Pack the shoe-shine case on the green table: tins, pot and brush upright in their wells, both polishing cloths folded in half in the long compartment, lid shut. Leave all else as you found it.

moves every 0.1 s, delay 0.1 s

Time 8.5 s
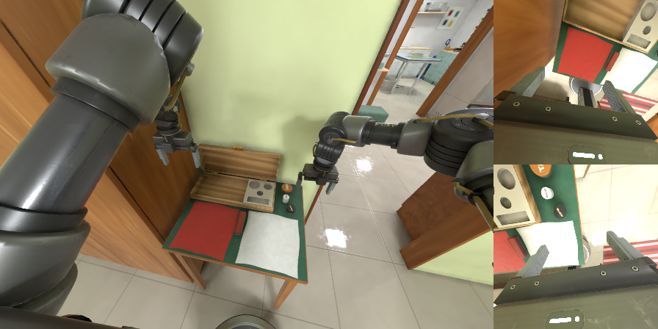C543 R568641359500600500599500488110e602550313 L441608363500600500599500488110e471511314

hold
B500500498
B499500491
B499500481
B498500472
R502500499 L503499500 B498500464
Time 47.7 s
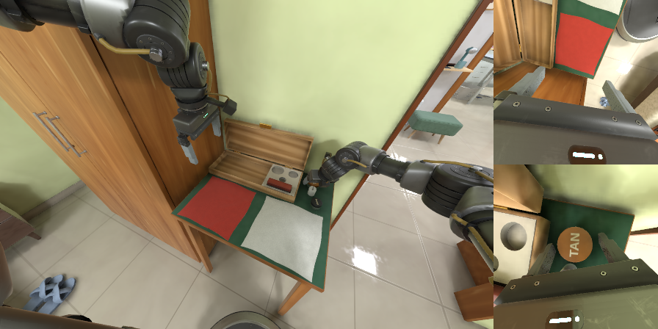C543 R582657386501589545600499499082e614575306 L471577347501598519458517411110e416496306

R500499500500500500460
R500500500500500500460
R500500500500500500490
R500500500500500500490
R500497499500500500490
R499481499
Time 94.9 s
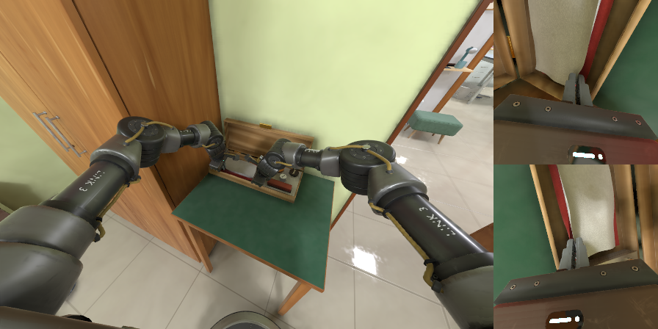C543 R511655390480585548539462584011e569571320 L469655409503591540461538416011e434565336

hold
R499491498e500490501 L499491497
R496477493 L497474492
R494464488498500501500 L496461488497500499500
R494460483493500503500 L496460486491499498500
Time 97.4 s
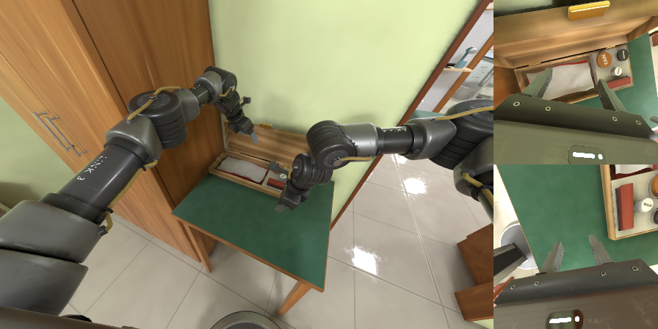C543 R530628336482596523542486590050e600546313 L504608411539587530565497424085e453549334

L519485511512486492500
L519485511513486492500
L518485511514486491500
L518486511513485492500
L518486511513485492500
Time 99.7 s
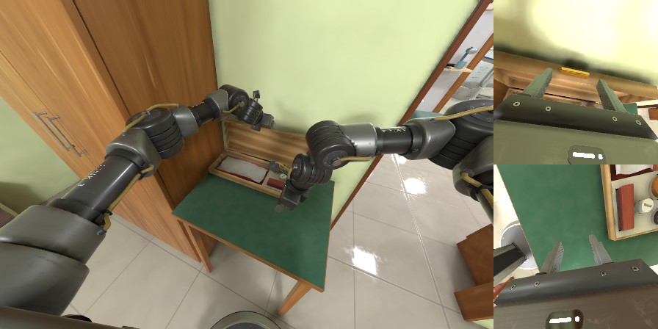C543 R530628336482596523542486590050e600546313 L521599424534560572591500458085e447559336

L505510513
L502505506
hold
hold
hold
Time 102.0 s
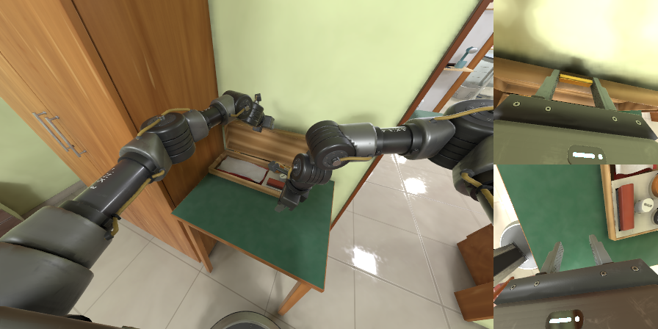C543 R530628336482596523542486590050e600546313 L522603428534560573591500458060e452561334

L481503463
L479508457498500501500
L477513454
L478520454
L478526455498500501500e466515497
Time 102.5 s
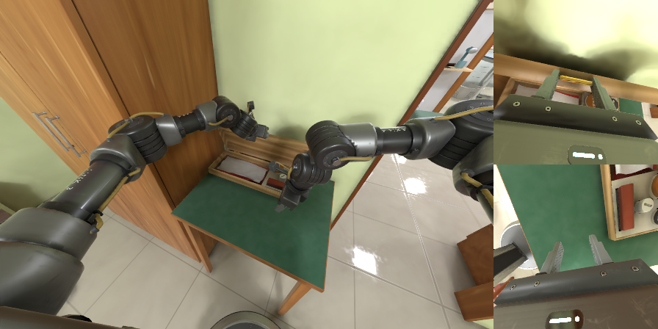C543 R530628336482596523542486590050e600546313 L514605411534559573591500458060e432564336

L479532457e471517495
L480538459497500501500e476519494
L483542464
L485544470498500501500
L488544476
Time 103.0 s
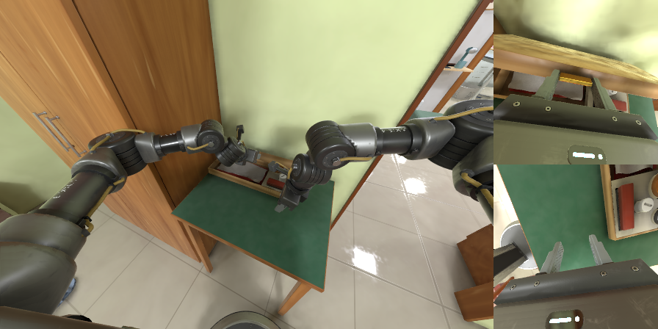C543 R530628336482596523542486590050e600546313 L505620391533561572591500458060e418573333

R500500500 L491543481498500501500
L493539487e492522493
L495535491e494515495
L497530494e494513496
L498525496
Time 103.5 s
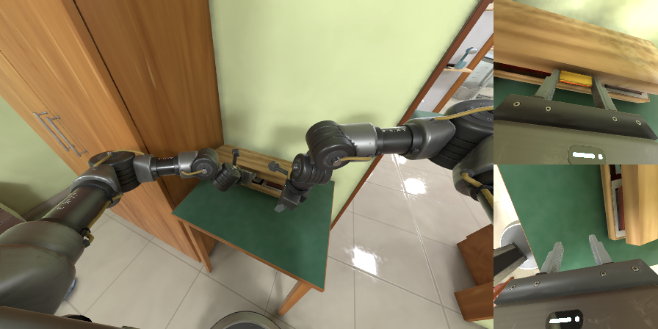C543 R530628336482596523542486590050e600546314 L501639382533562572591500458060e412585330

L498521498
L499516499
L499511500
L500507501
L500503501
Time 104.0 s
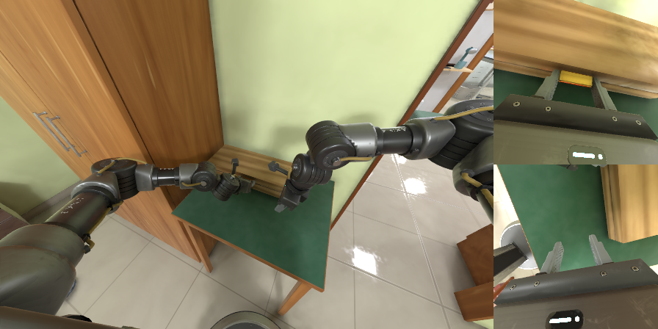C543 R530628336482596523542486590050e600546313 L500648381533562572591500458060e411590328

hold
hold
L500501501499500500523
hold
hold
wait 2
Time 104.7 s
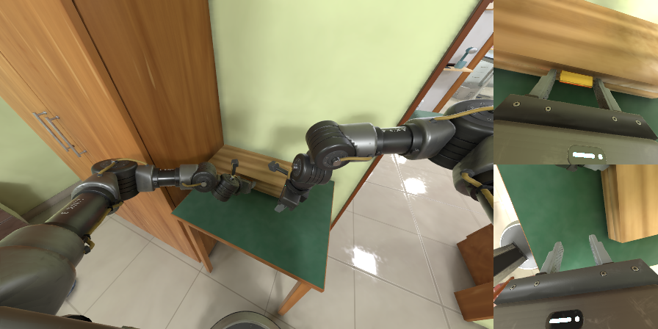C543 R530628336482596523542486590050e600546313 L500648381533562571591500458078e411590328

hold
L498491494
L493476485
L487464480500503500500e484480500
L482460482500508500500
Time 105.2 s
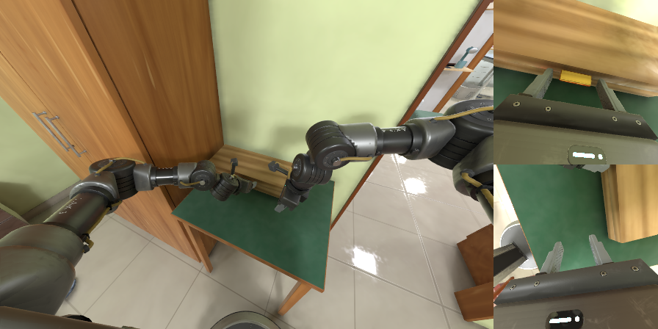C543 R530628336482596523542486590050e600546313 L499645378533562571591500458083e410589327

L477462488500512501500
L474465492499515501500
L478472496500514500500
L488484498
hold
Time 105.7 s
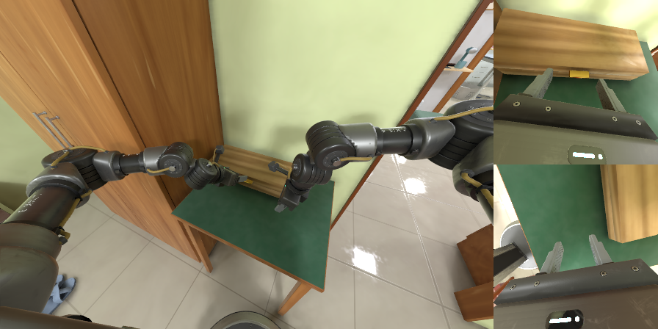C543 R530628336482596523542486590050e600546313 L489627372545563564582500442083e393578324

hold
L501500500
hold
hold
hold
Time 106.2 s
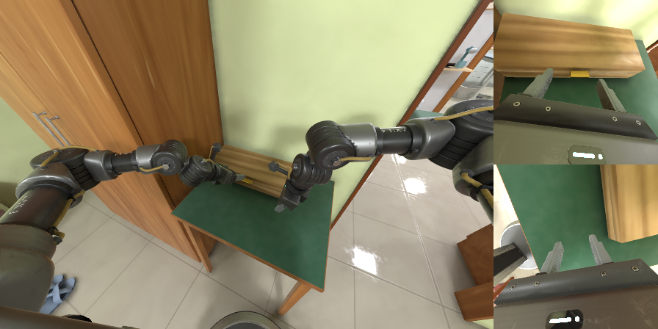C543 R530628336482596523542486590050e600546313 L488626372547562563580500440083e391577323

hold
hold
hold
hold
hold
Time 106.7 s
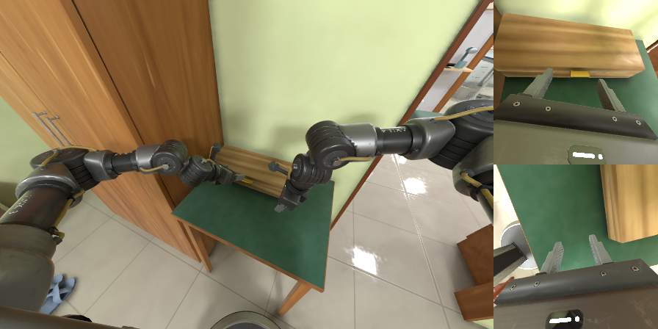C543 R530628336482596523542486590050e600546313 L488626372547562563580500440083e391577323

hold
hold
hold
hold
hold
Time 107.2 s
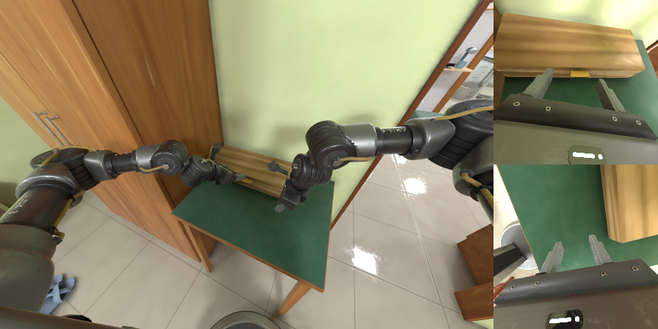C543 R530628336482596523542486590050e600546313 L488626372547562563580500440083e391577323

done
